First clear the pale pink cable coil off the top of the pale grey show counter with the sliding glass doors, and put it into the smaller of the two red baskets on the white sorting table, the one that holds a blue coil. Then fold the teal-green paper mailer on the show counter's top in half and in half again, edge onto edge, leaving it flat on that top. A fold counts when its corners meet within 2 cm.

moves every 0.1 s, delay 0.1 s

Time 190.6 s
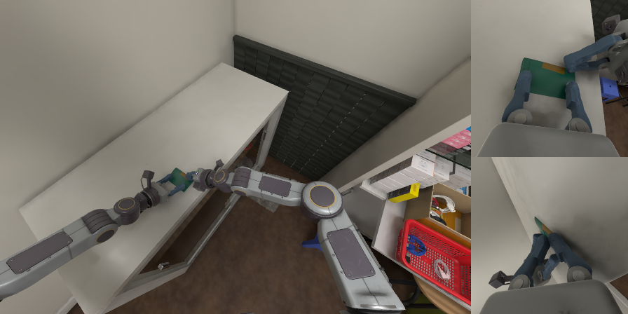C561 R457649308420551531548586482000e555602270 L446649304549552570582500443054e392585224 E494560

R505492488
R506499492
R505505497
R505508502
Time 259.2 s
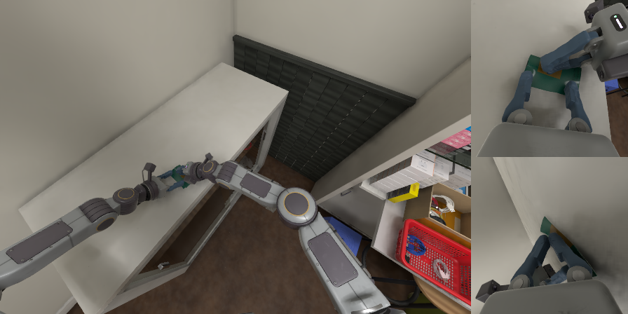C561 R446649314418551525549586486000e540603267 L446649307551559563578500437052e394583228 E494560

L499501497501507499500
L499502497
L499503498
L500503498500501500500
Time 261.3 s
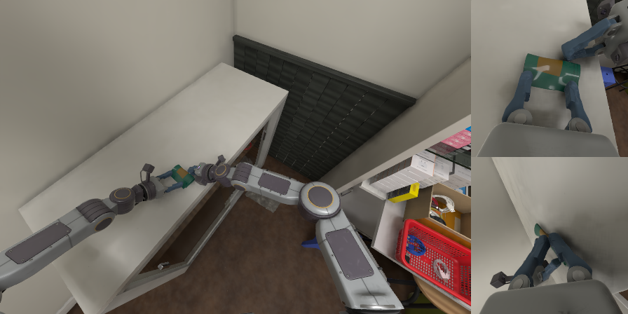C561 R458649314421551533548586481000e553602270 L445650307556557561573500432052e393584227 E494560

R499501497 L501503501499494500500
L501503501499494500500
L501503501499494500500
L501503501500493500500
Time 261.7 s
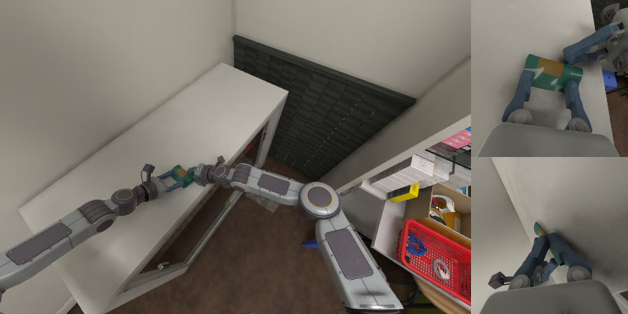C561 R458649314421551533548586481000e553603270 L445650307552557564577500436052e393584227 E494560

L501503501500494500500
L501503500499495500500
hold
hold
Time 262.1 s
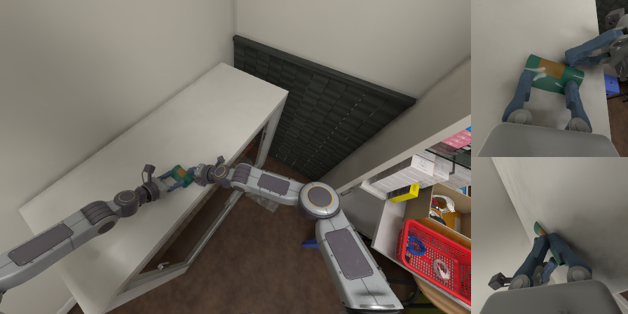C561 R458649314421551533548586481000e553603270 L446650308548557567581500442052e394584227 E494560

hold
L500504500500499500500
R500500499 L500505500501499499500
R502496499499501500500
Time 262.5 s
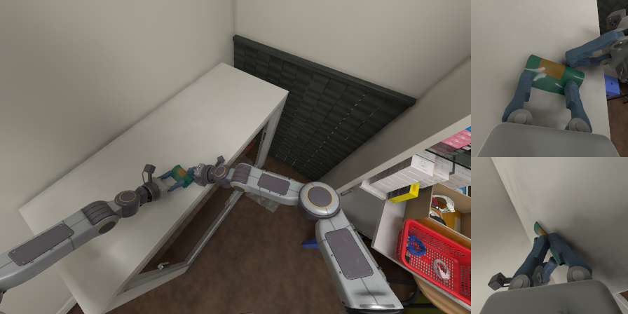C561 R458649314421551533548586481000e553603270 L446650308548556567582500442052e394584227 E494560

R504491499
R505485498500502500500
R503482496
R499484490500502500500
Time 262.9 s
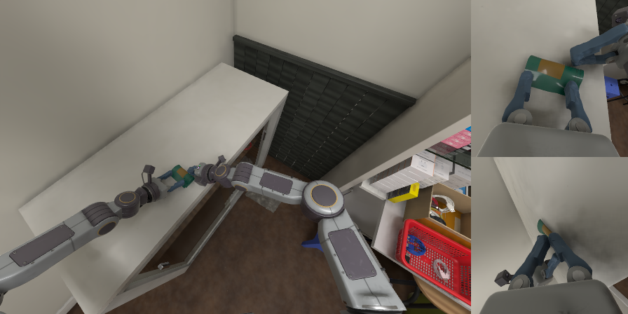C561 R459646313421552534548586480000e555601271 L446650308548555568582500442052e393585227 E494560

R496490483500503500500
R494496479500504500500
R493500478500504500500
R494505483
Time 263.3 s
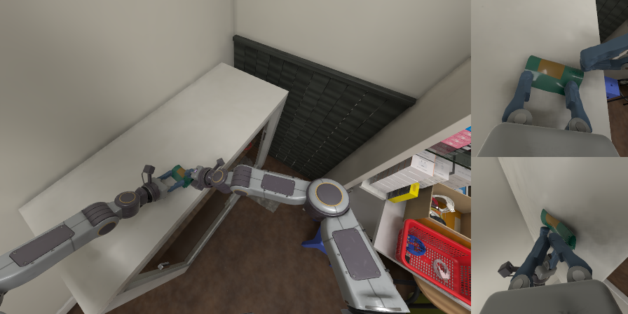C561 R457643308423551537547586478000e556598271 L446650308548555568582500443052e393585227 E494560

R496510489500502500500
R498512494
R500513498
R501510501
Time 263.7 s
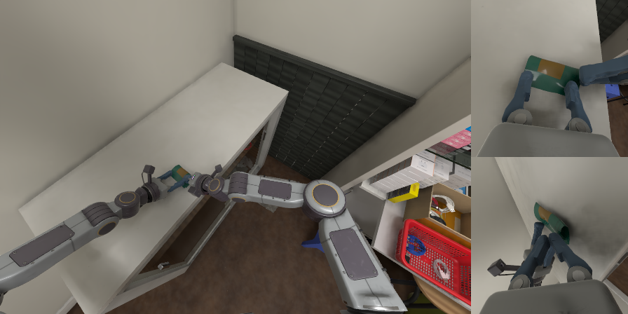C561 R456646304424551539546586477000e555601271 L446649308548555568582500443052e393585227 E494560

R503508502
R503506503
R503505503
R502505502 L500505499
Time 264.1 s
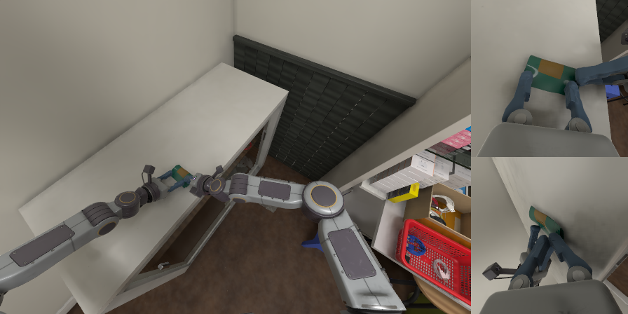C561 R456648305424551539546586477000e555602271 L446650308548555568582500443051e393585227 E494560

R502505501
hold
hold
R501503500
hold
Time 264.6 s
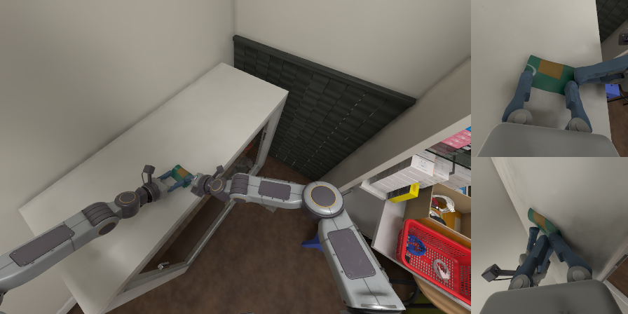C561 R457649306423551539546586477000e555602271 L446650308548555568582500443052e393585227 E494560

L500505499499500501500
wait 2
R501496501500499500500
R501489502500497500500e502496501
R498484504500495500500e500493501
R493484507500493500500e495493500
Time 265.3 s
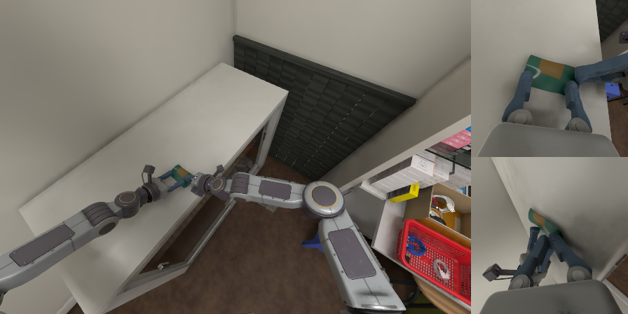C561 R457647306423551537546586478000e556601271 L446649308548555568582500443052e393585227 E494560

R485488510500491500500
R480494512500489499500
R477500509500488500500
R478505506500490500500
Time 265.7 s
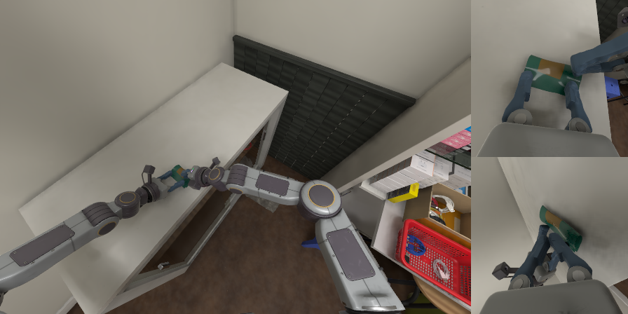C561 R452644310419552529549586483000e548600270 L446650308548555568582500443052e393585227 E494560

R485509502500493500500
R492512501
R499511501
R502509503
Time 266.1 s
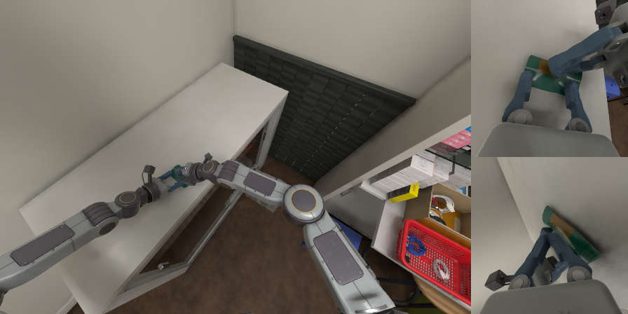C561 R447647311417552522550586487000e542602268 L446650308548555568582500443052e393585227 E494560

R503506504
R503505504
R503505503
hold
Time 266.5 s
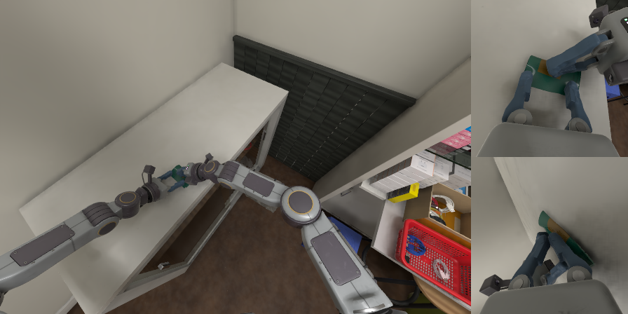C561 R447649312417552522550586488000e542603268 L446650308548555568582500443052e393585227 E494560

R501498501500501500500
R500493501
R498488502500502500500
R494487503500502500500
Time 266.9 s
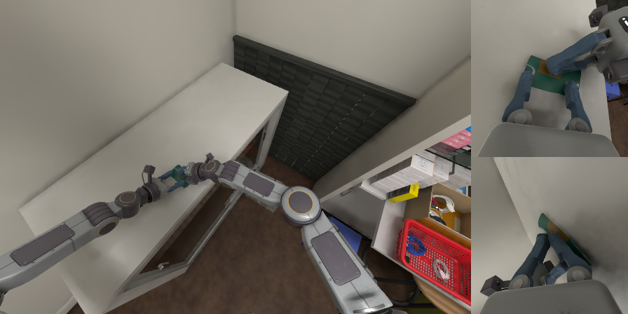C561 R448648313417551523550586487000e542602268 L446650308548555568582500443052e393585227 E494560

R488490505500503500500
R484495507500503500500
R485503506500503500500
R490508504
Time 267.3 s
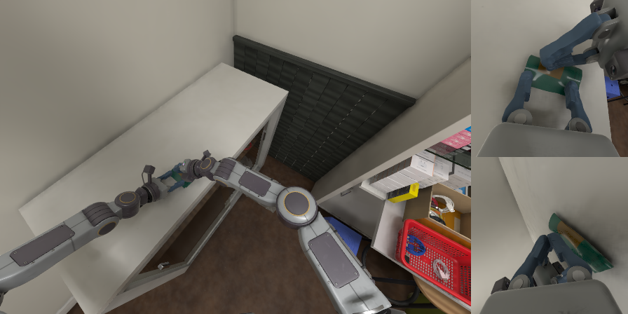C561 R444645315418551525549586486000e537601267 L446650308548555568582500443052e393585227 E494560

R496510503
R500510503
R502508503
R503506503
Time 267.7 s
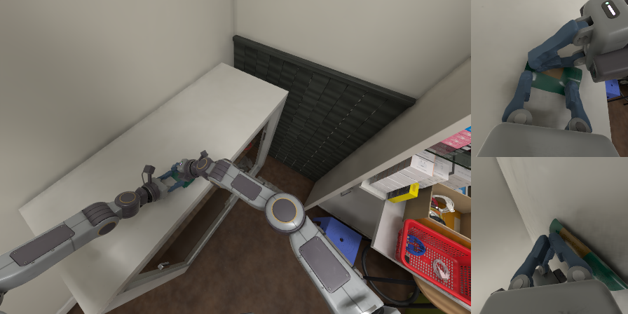C561 R442648316418551526549586485000e532603264 L446650308548555568582500443052e393585227 E494560

R502505502
R501505501
R501505501
hold
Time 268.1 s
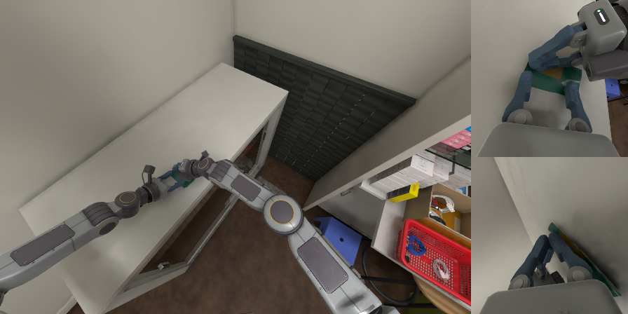C561 R442649317418551526549586485000e531604263 L446650308548555568582500443052e393585227 E494560

hold
hold
L500502498
L500498498
L500494498
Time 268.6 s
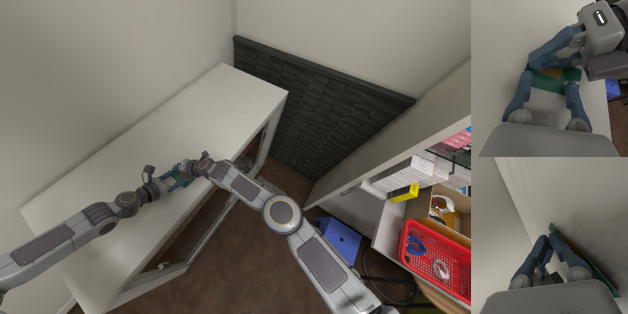C561 R442649317418551526549586485000e531604263 L446650308548555568582500443051e393585227 E494560

L500490497
L497488492499501501500
R501502500 L494489486498502501503
R501500499 L491489481497502502500
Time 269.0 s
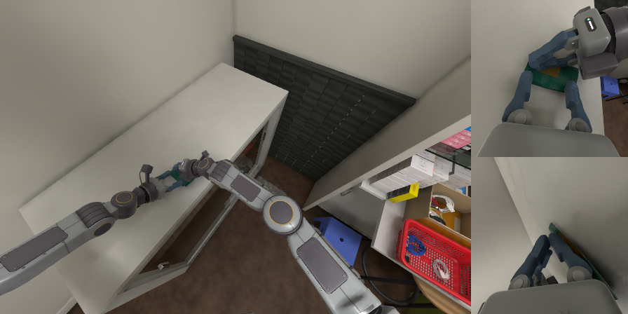C561 R442649317418551526549586485000e531604263 L445646306548556567582500442052e393583225 E494560

R501497499 L490490479497502502500
R501494500 L491490479497502502500
R502490500 L491491480497502502500
R506487499500502500500 L494494486
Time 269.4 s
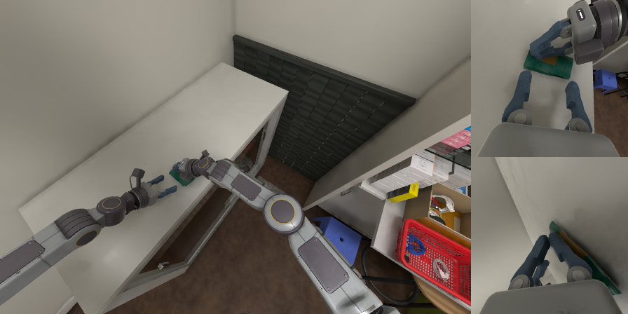C561 R443647317418551526549586485000e532603264 L441643298548560564580500440055e389582215 E494560

R510484497500503500500
R515482494500504500500
R519482492500504500500
R523486487500504500500
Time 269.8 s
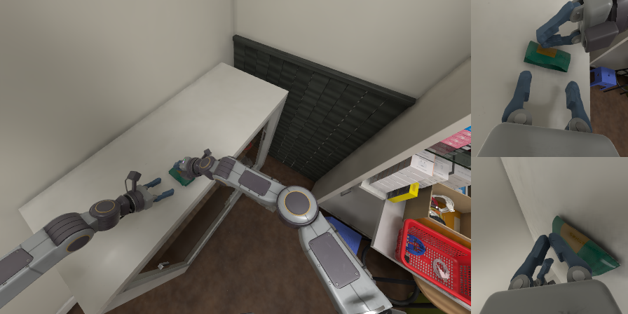C561 R446642316420551530549586483000e539600267 L440642296548561563580500440055e388583213 E494560

R526490482500505500500
R529495479500505500500e540499508
R530499477499505500500
R528502478499505500500
